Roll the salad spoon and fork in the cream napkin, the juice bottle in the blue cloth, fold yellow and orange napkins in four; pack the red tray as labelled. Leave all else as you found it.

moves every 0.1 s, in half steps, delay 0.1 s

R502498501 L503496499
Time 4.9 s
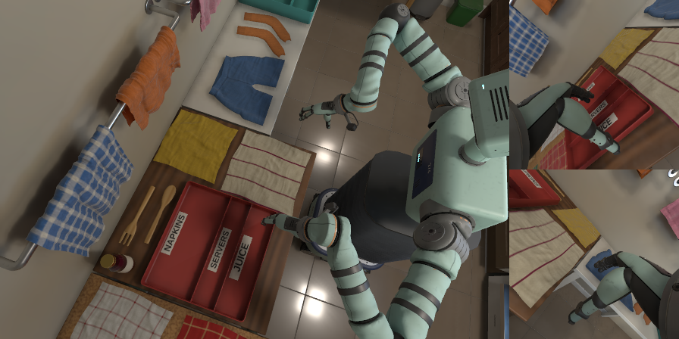C567 R568710386500600500405500531081t513490603i518589604m503590605e620652447 L535706293500600500595500469081t513510603i518411604m503411605e588673218

B502502500
B507508500
B513516500
R496498495 L495502497 B519524500
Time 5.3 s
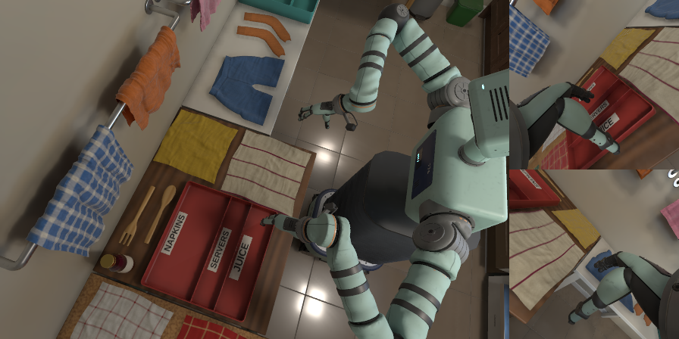C567 R566710385500600500405500531081t513490603i518589604m503590605e618652446 L533705292500600500595500469081t513510603i518411604m503411605e586673217

B525532500
B530538500
B534543500
B537546500
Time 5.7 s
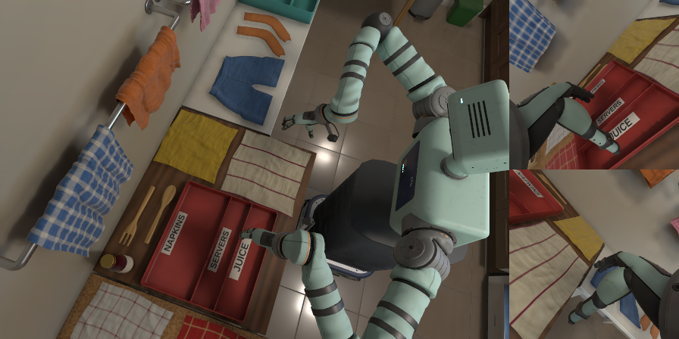C567 R549710374500600500405500531081t513490603i518589604m503590605e604652436 L516706281500600500595500469081t513510603i518411604m503411605e572673208

B539549500
B541551500
B541552500
B540551500
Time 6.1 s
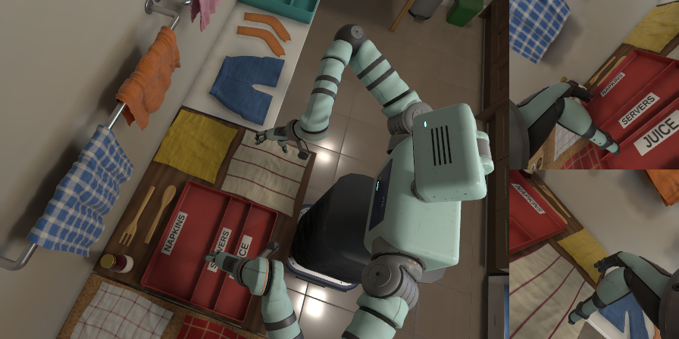C567 R526710358500600500405500531081t513490603i518589604m503590605e581652421 L492706265500600500595500469081t513510603i518411604m503411605e549673192

B538548500
B535544501
B532540501
B527534500
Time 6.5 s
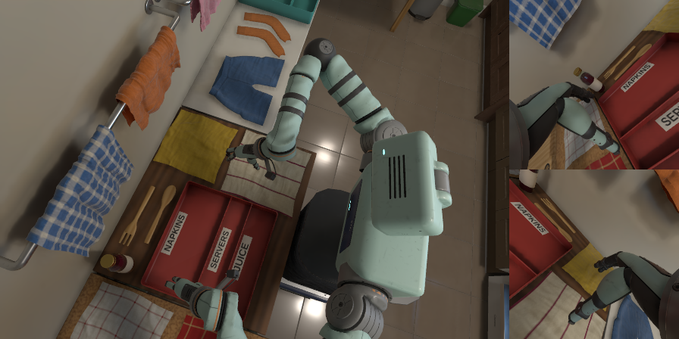C567 R503710343501600500405500531081t513490603i518589604m503590605e558652405 L470706249500600500595500469081t513510603i518411604m503411605e526673177

R505498503 B522527500
B516520500
B510512500
hold
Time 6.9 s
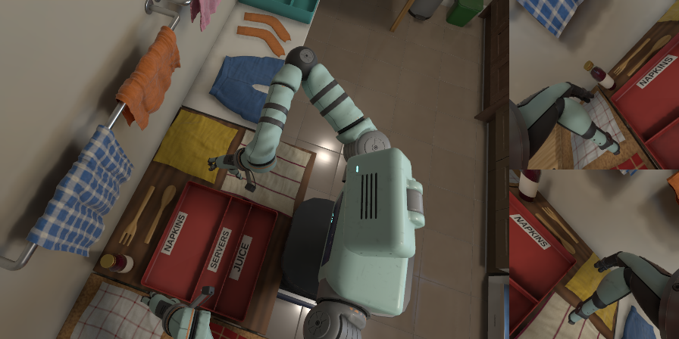C567 R491711335501600500405501531081t513490603i518589604m503590605e544652397 L458706242501600500595500469081t513510603i518411604m503411605e512673168

hold
hold
hold
hold
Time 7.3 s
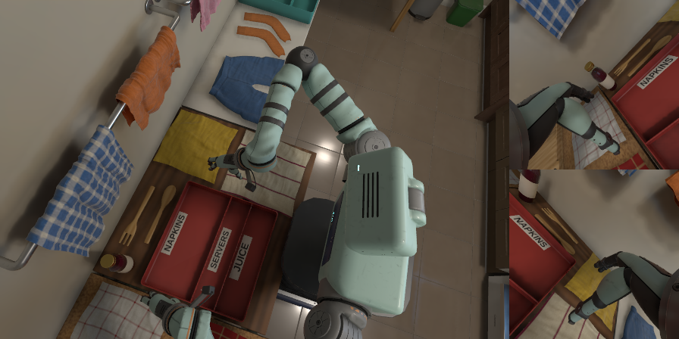C567 R492710336500600500405500531081t513490603i518589604m503590605e543652396 L458706242500600500595500469081t513510603i518411604m503411605e511673167

hold
hold
hold
R498498499
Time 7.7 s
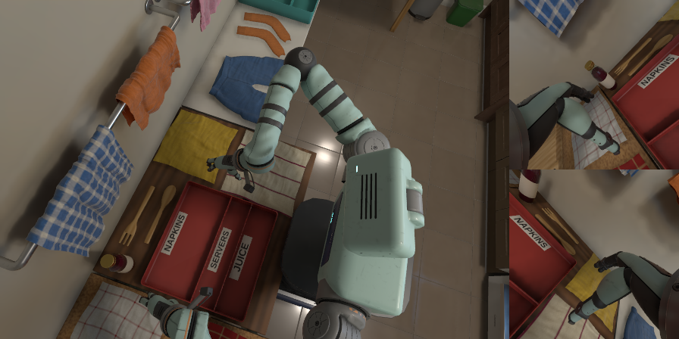C567 R491711335501600500405500531081t513490603i518589604m503590605e543652396 L458706242500600500595500469081t513510603i518411604m503411605e511673167

R467504488t500506501i500494501m500494500
R433510478t500511501i500489501m500488500
R421512472t500511501i500488501m500488500
R422512470t500512500i500489500m500488500
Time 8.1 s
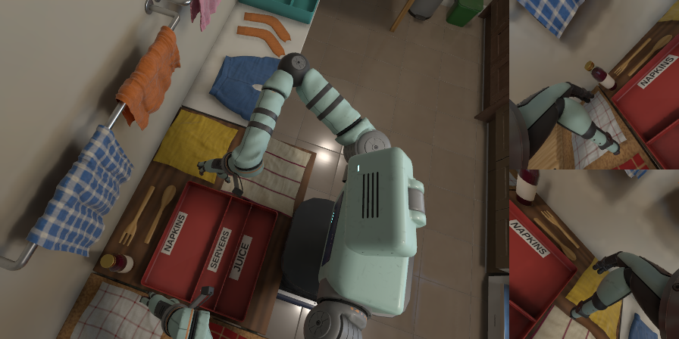C567 R481712332501600500405501531072t513497605i518581606m503582605e538653392 L458706242500600500595500469081t513510603i518411604m503411605e511673167

R428514472t500511500i500489500m500488500
R433514475t500512500i500489500m500488500
R436514477t500507500i500493500m500492500
R438516478t500511499i500495499m500497499
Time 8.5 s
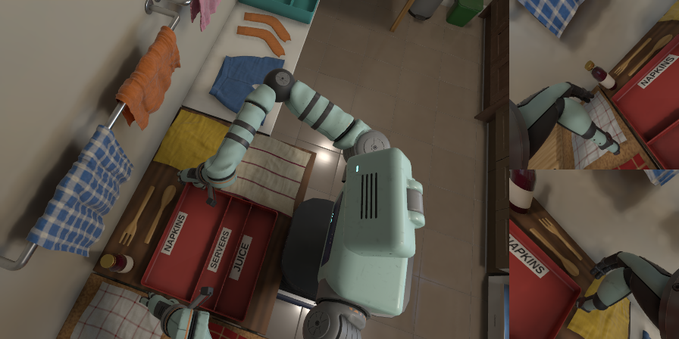C567 R464716325501600500405501531045t513510605i518567606m503568605e528658381 L458706242500600500595500469081t513510603i518411604m503411605e511673167

R442516479t500500499i500498500m500498500
R448518480t500503500i500497500m500497500
R454518482t501510499i500491499m500495500
R459518482t500501500i500498500m500498500
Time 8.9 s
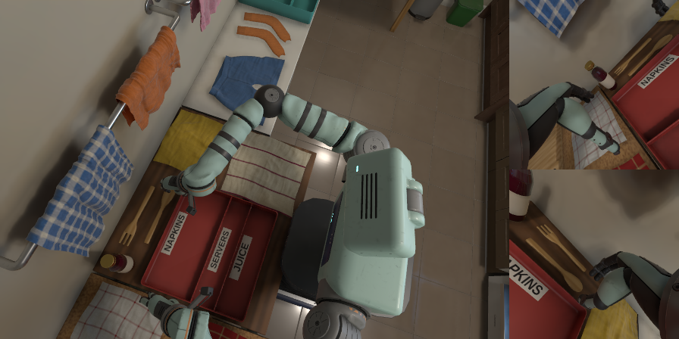C567 R452721321501600500405501531037t513515604i518564605m504564605e522663371 L458706242500600500595500469081t513510603i518411604m503411605e511673167

R465518484t500508499i500494499m500497499
R470520487t499496500i500503500m500501500
R476520489
R481520490t500496501i500504501m500501501
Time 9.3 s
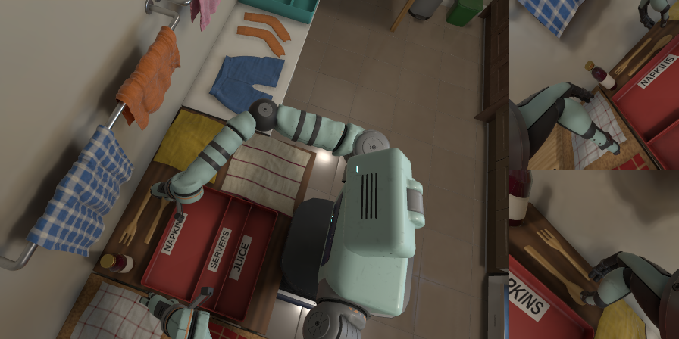C567 R444726317501600500405501531029t513519604i518560605m504562605e519668363 L458706242500600500595500469081t513510603i518411604m503411605e511673167

R483522489
R485522490
R488524492
R490526493
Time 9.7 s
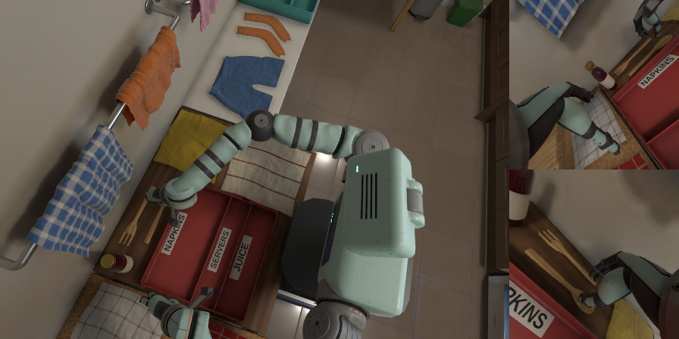C567 R439732315501600500405501531034t513516605i518563606m504563606e517672357 L458706242500600500595500469081t513510603i518411604m503411605e511673167

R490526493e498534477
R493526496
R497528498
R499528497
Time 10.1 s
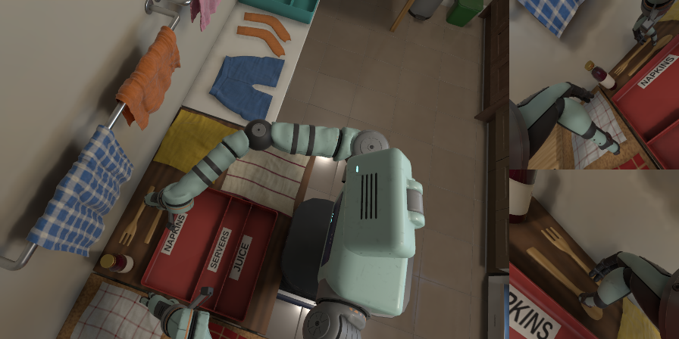C567 R437738313501600500405501531034t513516605i518563606m504562606e516678353 L458706242500600500595500469081t513510603i518411604m503411605e511673167

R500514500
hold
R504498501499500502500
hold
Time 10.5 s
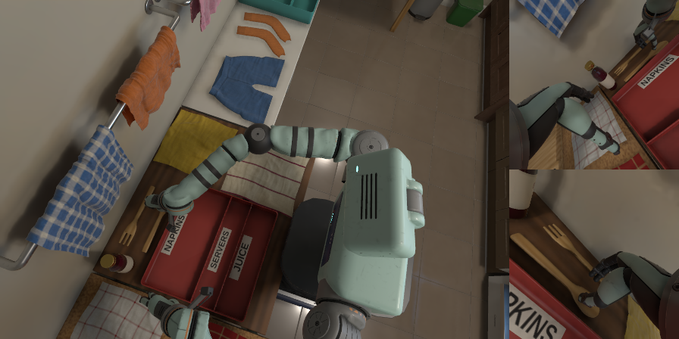C567 R436742313500600500405500531034t513516605i518563606m504562606e516681351 L458706242500600500595500469081t513510603i518411604m503411605e511673167

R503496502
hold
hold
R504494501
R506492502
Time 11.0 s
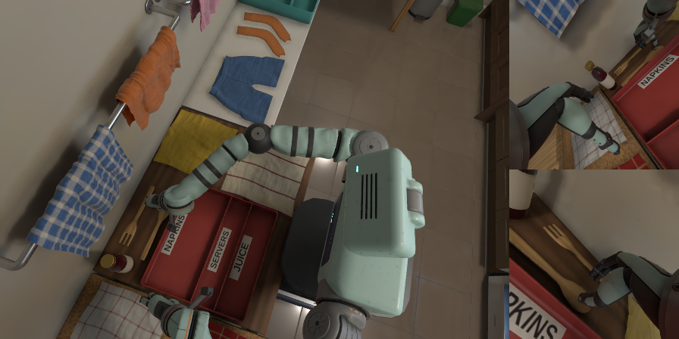C567 R436742313500600500405500531034t513516605i518563606m504562606e516681352 L458706242500600500595500469081t513510603i518411604m503411605e511673167

hold
hold
R497496476t500502500i500498500m500498500
R490496450t500504499i500497499
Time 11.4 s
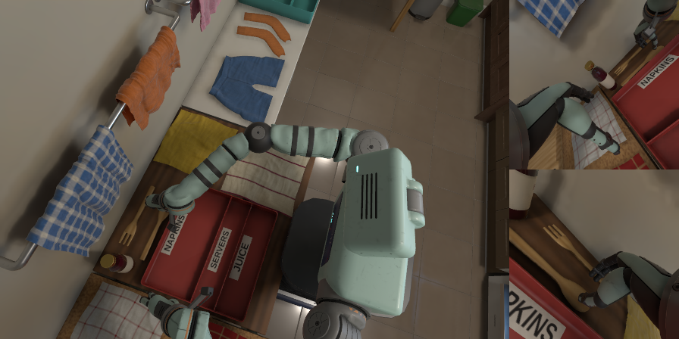C567 R437741313500600500405500531034t513516605i518563606m504562606e516680352 L458706242500600500595500469081t513510603i518411604m503411605e511673167

R489496447t501511498i500492499m500496499
R492496454t500503500i500497500m500499500
R497496469t500508499i500494499m500497499
R499498483t499496501i500502500m500500501
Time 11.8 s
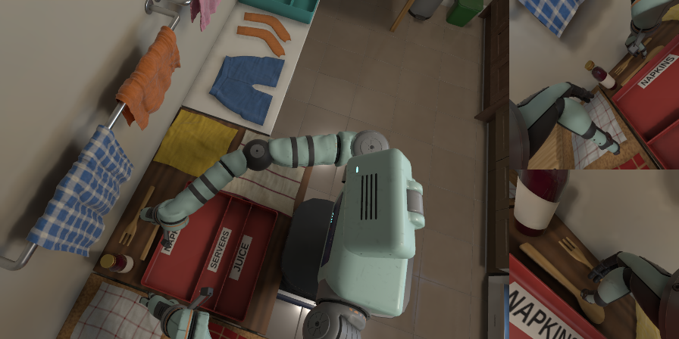C567 R434741301500600500405500531023t513523604i518557605m504560605e516682339 L458706242500600500595500469081t513510603i518411604m503411605e511673167

R501504491m499500500
R503510495t500495501m500501500
R506516499
R504520501
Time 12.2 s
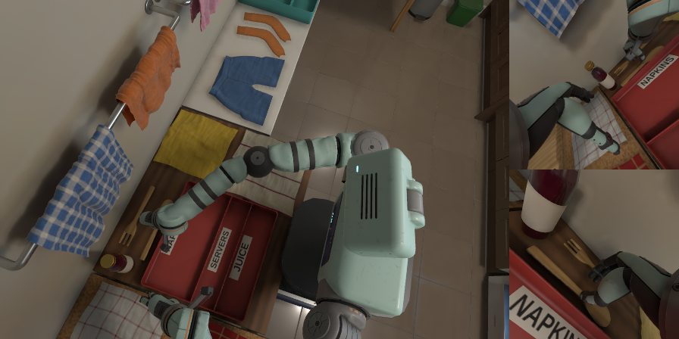C567 R433743299500600500405500531026t513520604i518559605m503559605e516683334 L458706242500600500595500469081t513510603i518411604m503411605e511673167

R504512501
hold
hold
hold
hold
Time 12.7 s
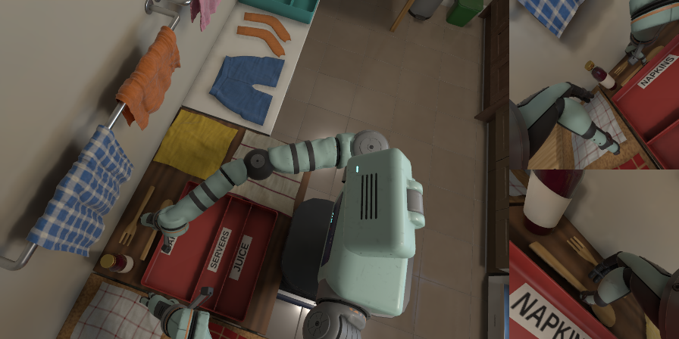C567 R433746299500600500405500531027t513520605i518559605m504560605e517685333 L458706242500600500595500469081t513510603i518411604m503411605e511673167

hold
R503500502
R505502503
R506502502
R504502501
R504502501
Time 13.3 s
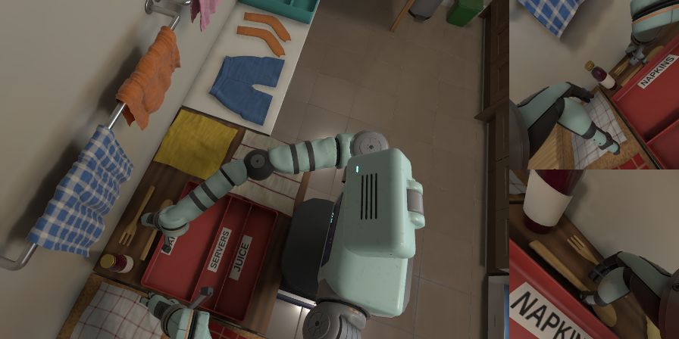C567 R433747299500600500405500531027t513520605i518559605m504560605e517686333 L458706242500600500595500469081t513510603i518411604m503411605e511673167

R503502502
R505502503
R506502502
R503502502
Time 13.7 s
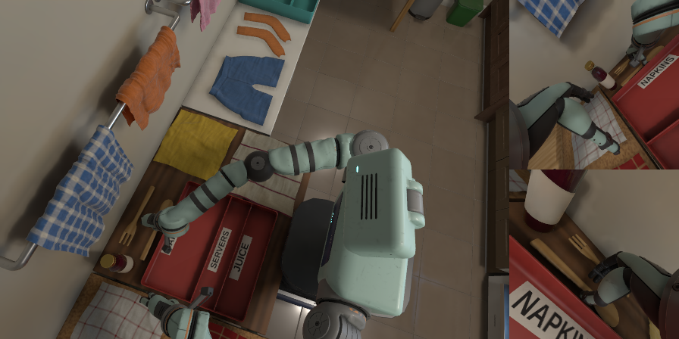C567 R433748299500600500405500531027t513520605i518559605m504560605e517687332 L458706242500600500595500469081t513510603i518411604m503411605e511673167

R503502502e502498487
R504502501
R504500501
R506502502
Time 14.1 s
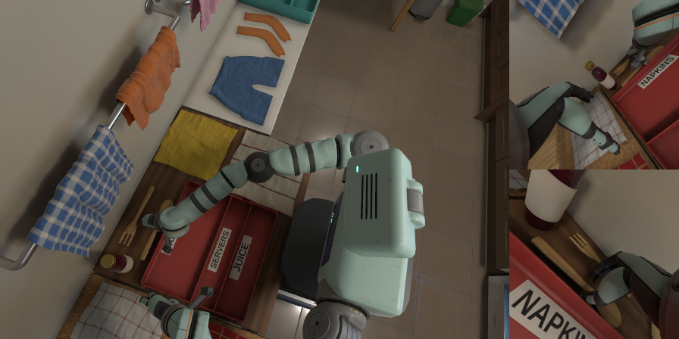C567 R433750299500600500405500531027t513520605i518559605m504560605e517686331 L458706242500600500595500469081t513510603i518411604m503411605e511673167

R506502502
R506502502
R506502502t500499500
R506502502
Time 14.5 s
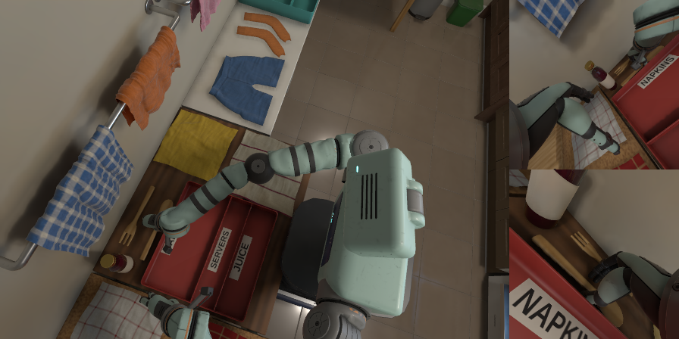C567 R433751299500600500405500531026t513520605i518559605m504560605e517687331 L458706242500600500595500469081t513510603i518411604m503411605e511673167

R504502501
R504502501
R506504502t500498500
R503496502
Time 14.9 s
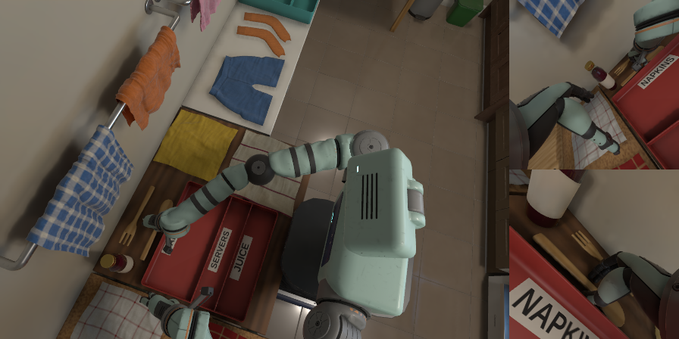C567 R433752299500600500405500531026t512521604i518559605m504560605e518688330 L458706242500600500595500469081t513510603i518411604m503411605e511673167

Rt500497500
Rt500497500
hold
hold
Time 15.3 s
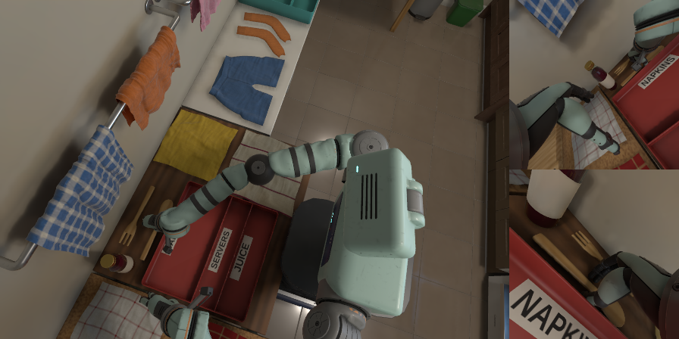C567 R433752298500600500405500531027t512519604i518559605m504559605e518688330 L458706242500600500595500469081t513510603i518411604m503411605e511673167

hold
Rt500501500i500499500m500498500
Rt500504500i500496500m500496500
Rm500495500
Rt500504500i500496500m500495500
Rt500504500i500496500m500495500
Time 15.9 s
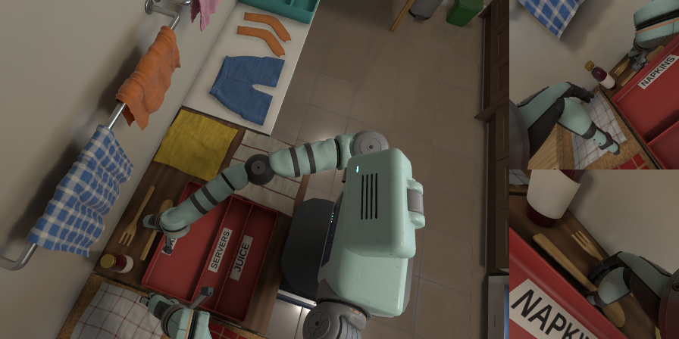C567 R433752298500600500405500531024t512520604i518557605m504557605e518688330 L458706242500600500595500469081t513510603i518411604m503411605e511673167

Ri500496500m500495500
Rt500504500i500496500m500495500
Rt500504500i500496500m500495500
Rt500504500i500496500m500495500
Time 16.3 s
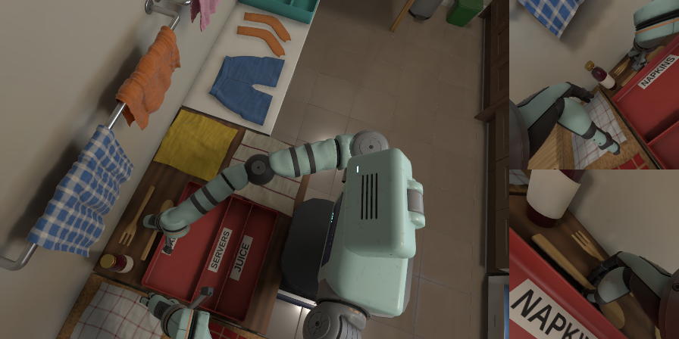C567 R433752299500600500405500531014t513525604i518552605m504550605e518688330 L458706242500600500595500469081t513510603i518411604m503411605e511673167

Rt500499500i500496500m500501500
Rt500503499i500499499m500499499
R506498502t501509497i500496498m500497498
Rt502516495i499493497m500494498
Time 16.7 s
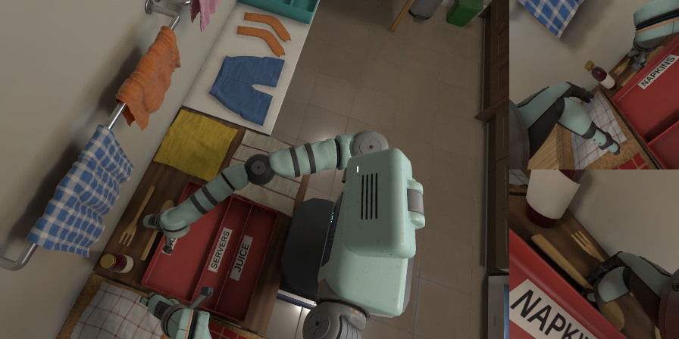C567 R433752299500600500405500531012t513525604i518549605m504549605e518688330 L458706242500600500595500469081t513510603i518411604m503411605e511673167

Rt502517495i499491497m500494498
hold
Rt501515495
Rm501494497
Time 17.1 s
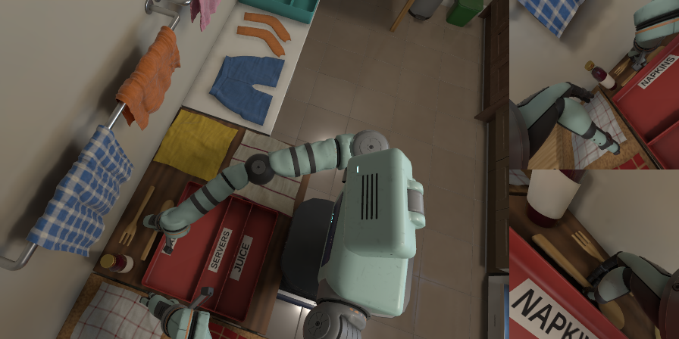C567 R433752298500600500405500531009t513528604i517549605m503549605e518687330 L458706242500600500595500469081t513510603i518411604m503411605e511673167

hold
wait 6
R503494502
R503488502
R503482502
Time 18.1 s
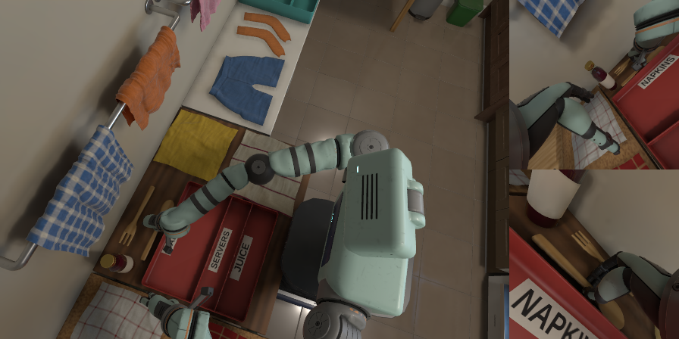C567 R433751299500600500405500531008t513528604i517548605m504548605e517687330 L458706242500600500595500469081t513510603i518411604m503411605e511673167

R503480502t501506498i500497499m500497499
R503476502502500501500t501502500
R503474502t501503499i500497499m499499500
R505476503t500497503i501500502m499499502
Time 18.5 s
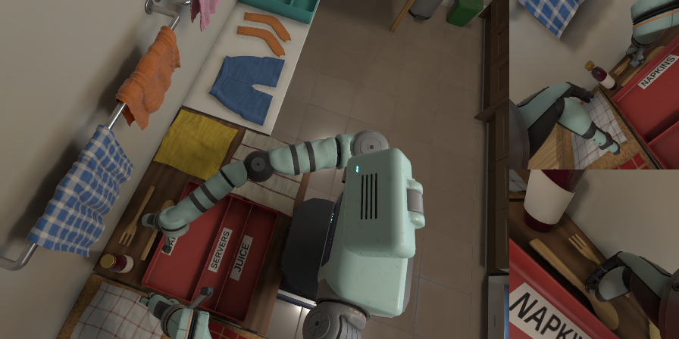C567 R433748299500600500405500531000t513536602i517544604m504544603e517685332 L458706242500600500595500469081t513510603i518411604m503411605e511673167

R505486503t500498503
Rt500499502i500498501m500498501
Rt500503501i500497500
R504488501t500505498i500496498
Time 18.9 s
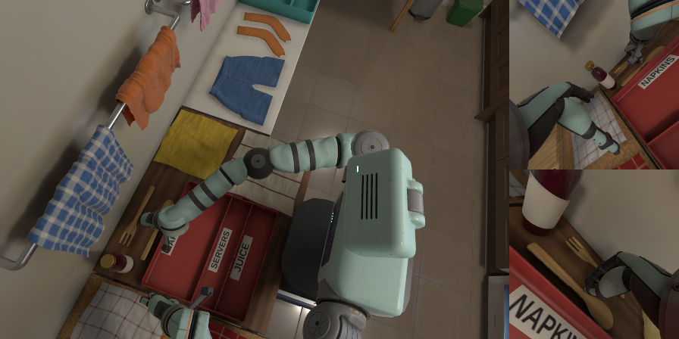C567 R433745299500600500405499531000t513533604i518545606m503543605e516683333 L458706242500600500595500469081t513510603i518411604m503411605e511673167

R503476502t501511496i499492497m500496499
R504468505t502516493i499489495m500495497
R505468503498500499500t501506498i499495498m500498499
R503478502t501503499i500497499m501500500
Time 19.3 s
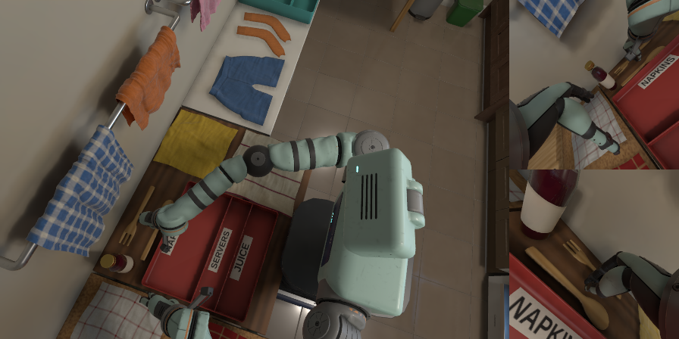C567 R433741299499600500405499531000t512536604i518542605m503541605e516680334 L458706242500600500595500469081t513510603i518411604m503411605e511673167

R503488502t501502499
hold
hold
Rt500503499
hold
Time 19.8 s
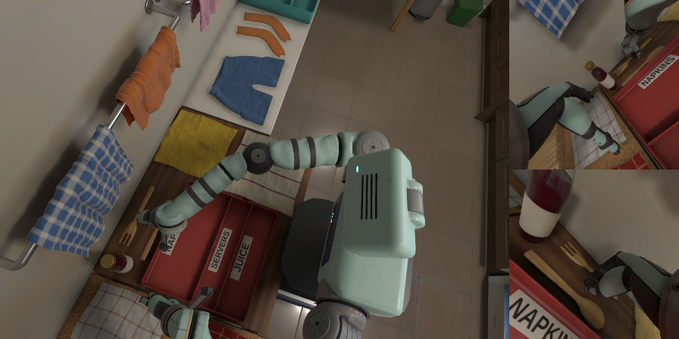C567 R433739299500600500405500531000t512535604i518542605m504541605e516679335 L458706242500600500595500469081t513510603i518411604m503411605e511673167

hold
R506498502
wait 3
Rt500501500i500502501m500498499
Rt500488502i501515503m500493491
Rt499472503i500531503m501490476
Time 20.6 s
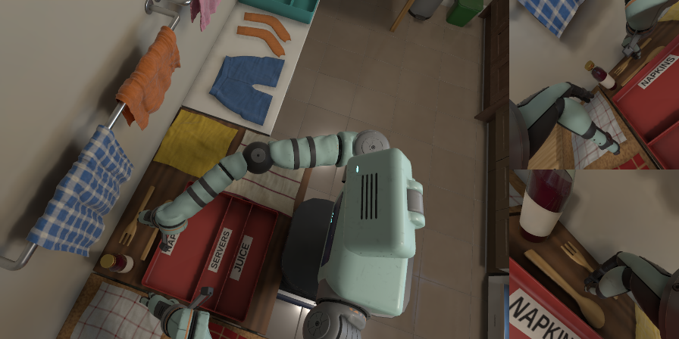C567 R433739299500600500405500531000t512535604i518544606m504541605e516679335 L458706242500600500595500469081t513510603i518411604m503411605e511673167

Rt498465501i497539499m500494464
Rt500467498i496531497m500502468
Rt501476496i496518497m501505481
Ri496511497
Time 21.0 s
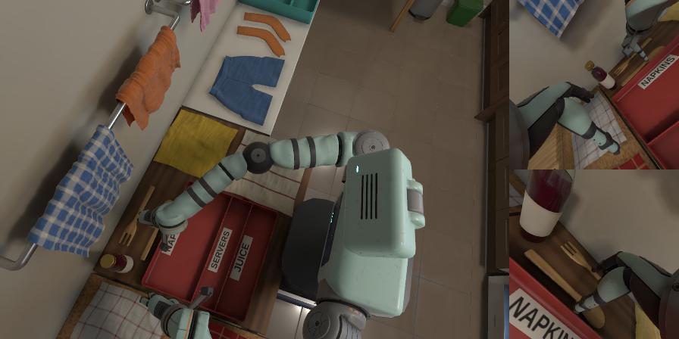C567 R433739299500600500405500531045t512499606i516580607m504534567e516679335 L458706242500600500595500469081t513510603i518411604m503411605e511673167

Rm501501498
Rt500501501i498500500m500501499
Rt500508500i499493498
Rt501511497i500488492
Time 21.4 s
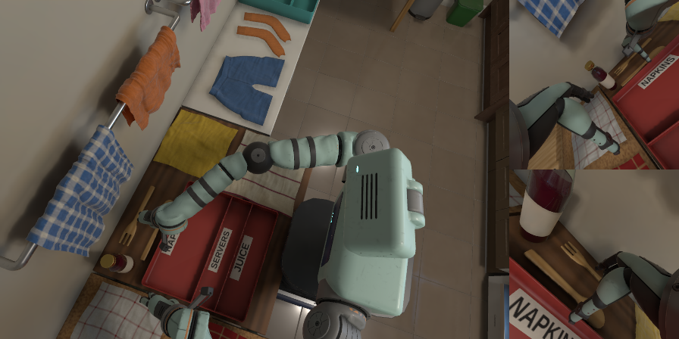C567 R433739299500600500405500531059t512490603i513586605m505536563e516679335 L458706242500600500595500469081t513510603i518411604m503411605e511673167

Rt500511494i500489489
Ri501490488
Rt501503495i501490493
Rt497498492i501490496
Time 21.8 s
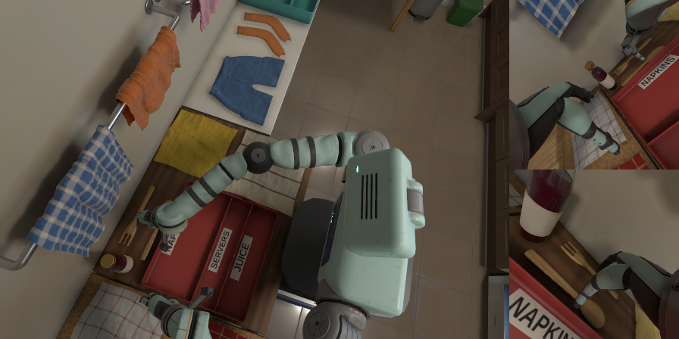C567 R433739299500600500405500531032t516509603i513570594m505537562e516679335 L458706242500600500595500469081t513510603i518411604m503411605e511673167

Ri501491499
Rt498499488
Rt499506492i500496500
Rt501510495
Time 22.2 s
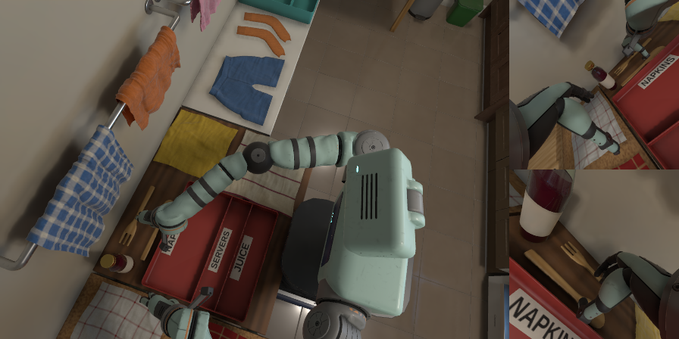C567 R433739299500600500405500531029t513507595i514560592m505537562e516679335 L458706242500600500595500469081t513510603i518411604m503411605e511673167

Rt501510497
hold
Rt500503499
Rt500502500
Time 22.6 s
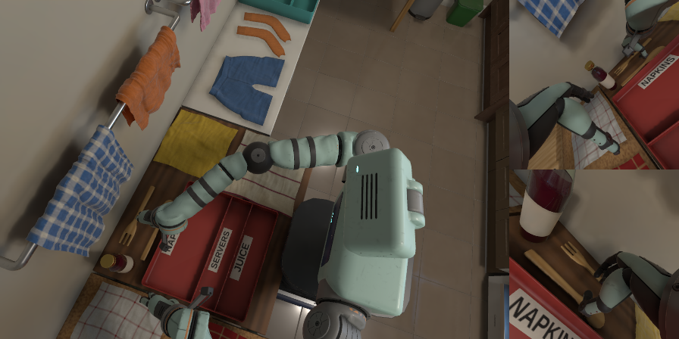C567 R433739299500600500405500531017t514518591i514558592m505537562e516679335 L458706242500600500595500469081t513510603i518411604m503411605e511673167

Rt500502500
Rt500501499i500497499
Rt501502500i500499500
Rt501500500i500501500
Rt501501500i500501500
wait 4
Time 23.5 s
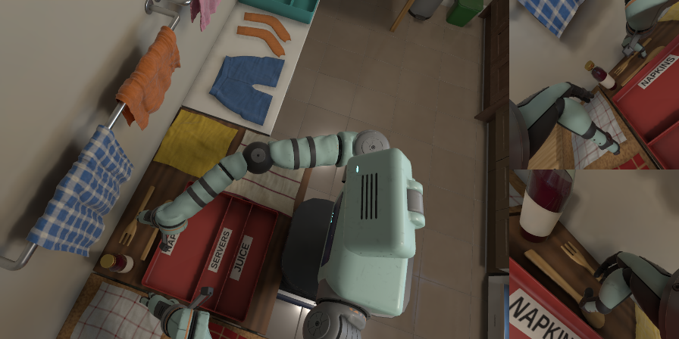C567 R433739299500600500405500531014t515521590i514558591m505537562e516679335 L458706242500600500595500469081t513510603i518411604m503411605e511673167

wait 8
R494512508
R487526513
R488528511
R494526508
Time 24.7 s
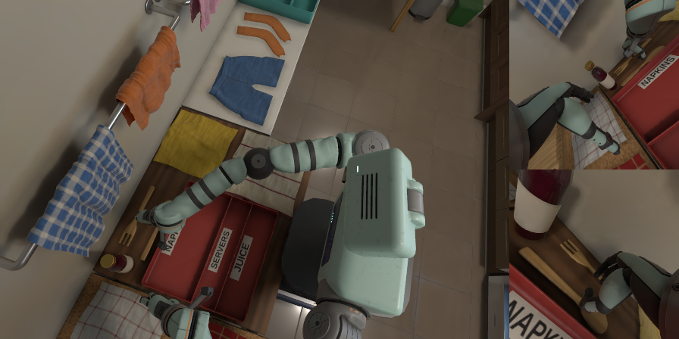C567 R431743301500600500405501531014t515521590i514558591m505537562e516682332 L458706242500600500595500469081t513510603i518411604m503411605e511673167

R501522506
R504520505
R506516502
R508512503
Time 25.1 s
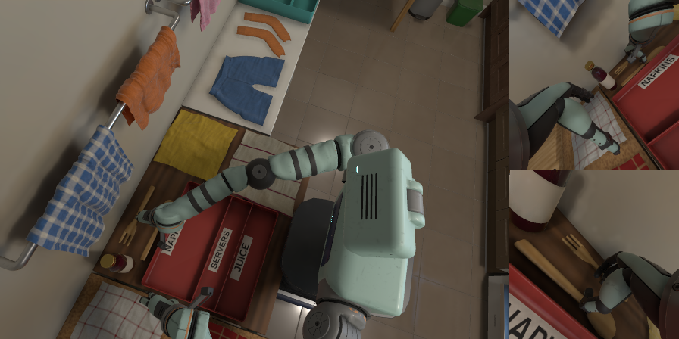C567 R430749301500600500405500531014t515521590i514558591m505537562e518687327 L458706242500600500595500469081t513510603i518411604m503411605e511673167

R508506503
hold
hold
hold
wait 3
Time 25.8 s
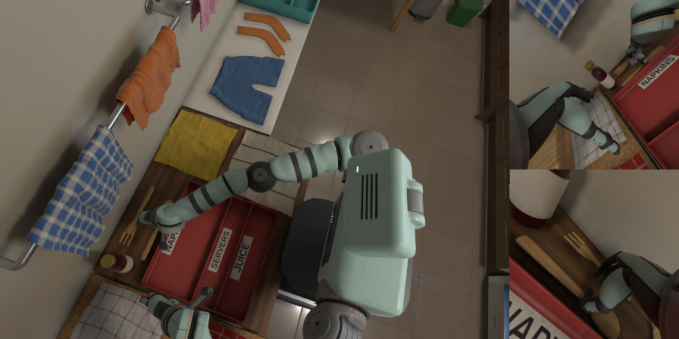C567 R430751301500600500405500531014t515521590i514558591m505537562e519688325 L458706242500600500595500469081t513510603i518411604m503411605e511673167

R506494502
hold
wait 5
R508496503e502510501
R508500503
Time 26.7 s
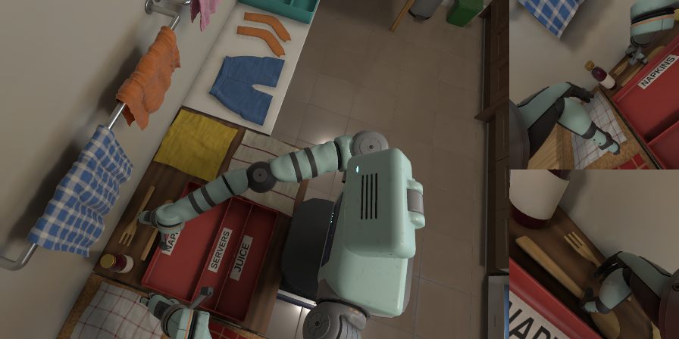C567 R430751301500600500405500531014t515521590i514558591m505537562e519688325 L458706242500600500595500469081t513510603i518411604m503411605e511673167

R507502504
R506502502
R506500502
R508500503
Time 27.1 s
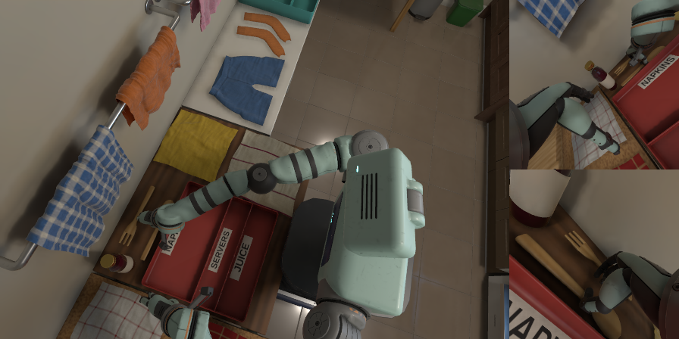C567 R430752301500600500405500531014t515521590i514558591m505537562e519690324 L458706242500600500595500469081t513510603i518411604m503411605e511673167

R508502503
R505502503
R506502502
R508500503
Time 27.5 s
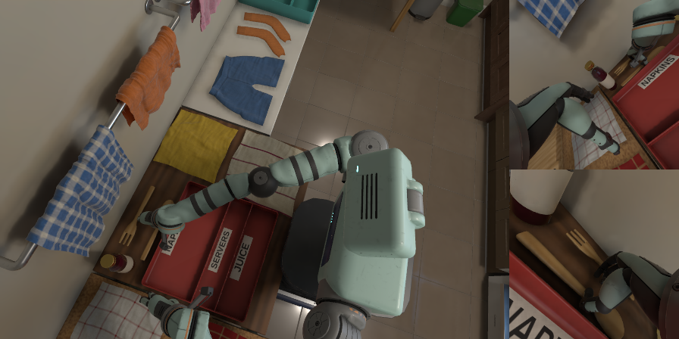C567 R430753301500600500405500531014t515521590i514558591m505537562e520691321 L458706242500600500595500469081t513510603i518411604m503411605e511673167

R509502504
R508504503t500499501
R505496503
R505496503t499498502
